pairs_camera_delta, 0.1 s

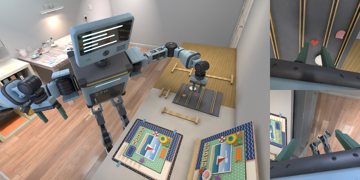R -413 148 772, 28 82 50, -96 20 21, 110. L 470 4 1144, 7 78 63, -82 -32 48, 34. Base. Camera 819, -7 -77 -63

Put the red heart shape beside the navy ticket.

R: position x=+0 y=+0 z=+0 | L: position x=+1 y=+11 z=+8 rotation rx=+0.3 ry=+0.1 rz=+0.2 | base forward=+0 left=+0 turn_left=+0.0
